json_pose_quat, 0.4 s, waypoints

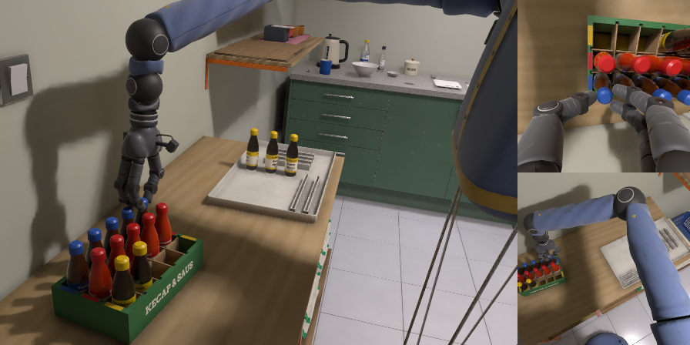R 821 33 166, 1 8 -100, 7 99 8, 23, tips 0 -23 176, 15 24 178, -15 22 178. Base. Camera 288 879 663, 26 -88 -39, -95 -31 7
{"arm": {"position": [0.821, 0.033, 0.166], "rotation": [0.003, 0.037, 0.998, 0.041], "gripper": 0.023, "thumb": [0.000, -0.023, 0.176], "index": [0.015, 0.024, 0.178], "middle": [-0.015, 0.022, 0.178]}, "base": [0.000, 0.000, 0.000]}

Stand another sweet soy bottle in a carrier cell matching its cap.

{"arm": {"position": [0.811, 0.001, 0.208], "rotation": [0.003, 0.050, 0.998, 0.038], "gripper": 0.030, "thumb": [0.000, -0.026, 0.176], "index": [0.015, 0.026, 0.178], "middle": [-0.015, 0.026, 0.178]}}
